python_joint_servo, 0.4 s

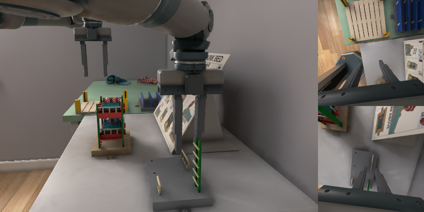R joints 84 33 -91 90 -95 86 -32, 655 -175 874, -1 0 -100, 100 0 -1, 31. L joints 96 65 -89 138 97 -93 -16, 412 300 987, 0 0 -100, 100 0 0, 60. Torso joints 689. Base. Camera 527 -668 1085, 13 96 -23, 99 -13 0
right.servo_j([1.468, 0.569, -1.595, 1.576, -1.658, 1.493, -0.559])
right.gripper.move(0.031)
left.servo_j([1.679, 1.126, -1.546, 2.411, 1.690, -1.618, -0.286])
left.gripper.move(0.060)
torso.move(0.689)
base.move(0.000, 0.000, 0.000)

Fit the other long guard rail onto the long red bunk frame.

right.servo_j([1.468, 0.573, -1.593, 1.583, -1.661, 1.488, -0.557])
right.gripper.move(0.028)
